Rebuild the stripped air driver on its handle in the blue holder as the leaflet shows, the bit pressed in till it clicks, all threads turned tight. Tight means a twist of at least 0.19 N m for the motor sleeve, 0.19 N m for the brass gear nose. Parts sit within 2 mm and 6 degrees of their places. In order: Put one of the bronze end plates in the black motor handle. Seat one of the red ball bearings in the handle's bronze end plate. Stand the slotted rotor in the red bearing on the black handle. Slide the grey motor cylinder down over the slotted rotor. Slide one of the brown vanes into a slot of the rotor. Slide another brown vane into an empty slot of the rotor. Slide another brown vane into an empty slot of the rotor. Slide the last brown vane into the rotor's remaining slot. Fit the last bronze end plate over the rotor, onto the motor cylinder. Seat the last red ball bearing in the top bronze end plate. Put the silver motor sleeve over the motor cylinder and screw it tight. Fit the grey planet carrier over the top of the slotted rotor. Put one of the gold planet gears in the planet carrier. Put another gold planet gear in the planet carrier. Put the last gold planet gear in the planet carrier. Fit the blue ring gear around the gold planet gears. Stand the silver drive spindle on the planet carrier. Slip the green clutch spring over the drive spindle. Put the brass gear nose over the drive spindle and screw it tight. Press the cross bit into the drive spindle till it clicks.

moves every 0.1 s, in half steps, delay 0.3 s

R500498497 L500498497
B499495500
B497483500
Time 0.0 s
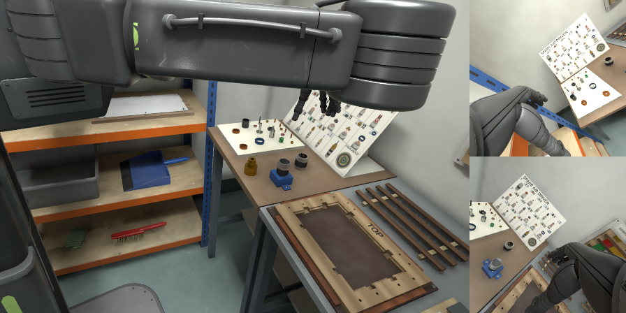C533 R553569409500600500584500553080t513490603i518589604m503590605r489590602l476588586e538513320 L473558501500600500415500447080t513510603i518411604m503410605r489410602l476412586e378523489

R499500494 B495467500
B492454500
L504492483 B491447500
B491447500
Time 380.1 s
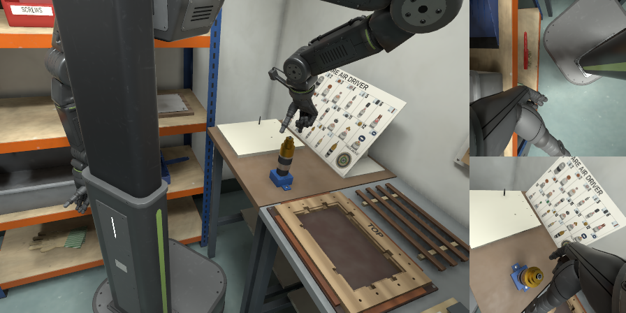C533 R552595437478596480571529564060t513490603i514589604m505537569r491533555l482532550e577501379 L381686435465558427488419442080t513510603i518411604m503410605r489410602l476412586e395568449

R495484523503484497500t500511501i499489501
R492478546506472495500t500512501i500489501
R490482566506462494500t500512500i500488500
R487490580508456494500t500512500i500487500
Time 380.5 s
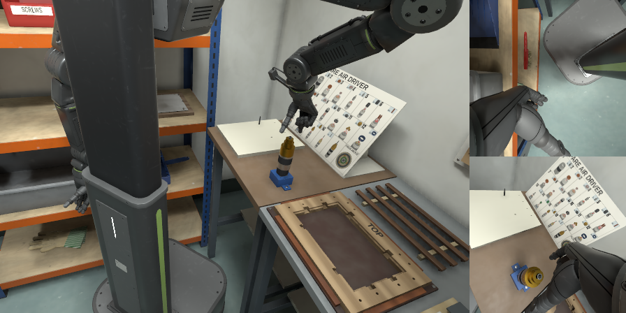C533 R552595437478596480571529564059t513491604i513587604m505537563r491533555l482532550e577501379 L381686435465558427488419442080t513510603i518411604m503410605r489410602l476412586e395568449

R485498588508454494500t500512500i500488500
R485502594510454495500t500512500i500488500e515542557
R484504596510454495500t500510500i500489500
R485508600512456495500t500508500i500495500
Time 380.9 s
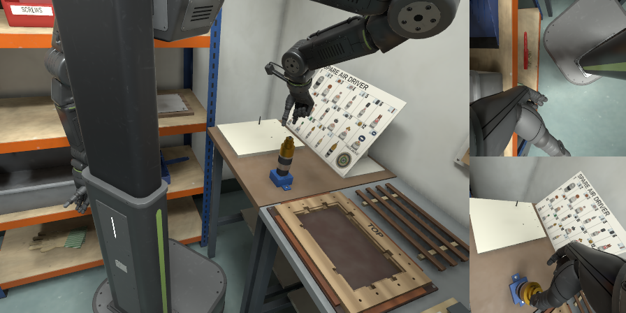C533 R550592446485597480558525578035t513506605i513571605m505537563r491533555l482532550e578504383 L381686435465558427488419442080t513510603i518411604m503410605r489410602l476412586e395568449

R484512602512456495500t500502500i500495500
R483516606512456495500t500503500
R484520610513454498500t500503499i500495499
R482524616513454500500t501513496i502487496m500500498r500501499l501501499
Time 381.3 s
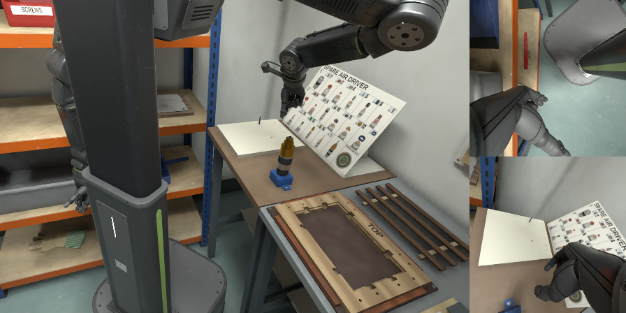C533 R548593462493598482535519592016t513519605i513558605m505537562r491533555l482532550e581511393 L381686435465558427488420442080t513510603i518411604m503410605r489410602l476412586e395568450

R482528622513454500500t500503499i500497499m501500500r500501500l501500500e498532598
R481532626513456500500t501509498i501492498m500500499r500500499l500500499e493530609
R483538627511460499500t499495502i498507502m500500501r500500501l500500501e487526613
R483544627510462501500i499507502
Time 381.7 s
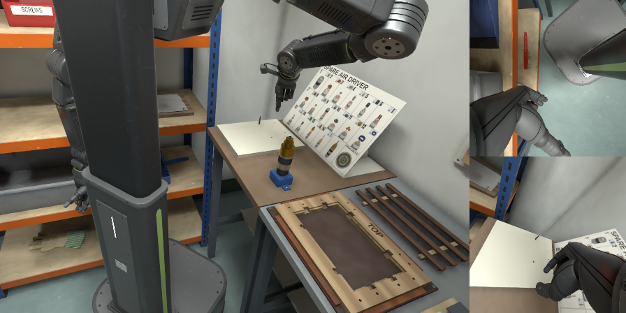C533 R546596478498599487513513598010t513522604i513554605m505537562r491533555l482532550e582519406 L381686435465558427488419442080t513510603i518411604m503410605r489410602l476412586e395568450

R482550622510466501500r500500501
R483556619510470501500
R485564608508474501500i500501500
R487568593508478502500
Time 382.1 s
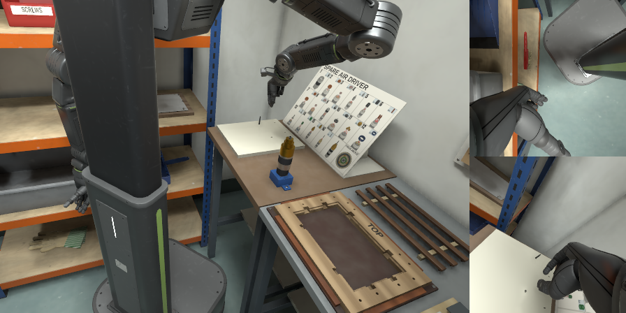C533 R543603502501600493485507599006t513525604i513553605m505537562r492534555l482533550e580524425 L381686435465558427488419442080t513510603i518411604m503410605r489410602l476412586e395568450

R490568572506482502500
R495562549504488499500e449506582
R499552529504492499500e458510558
R502538513
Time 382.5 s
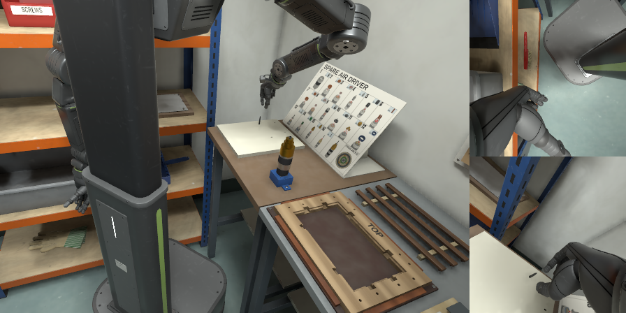C533 R540614522500600497468503595010t512523604i513555605m505537562r492534556l482533550e572527445 L381686435465558427488419442080t513510603i518411604m503410605r489410602l476412586e395568450

R503522505
hold
hold
hold
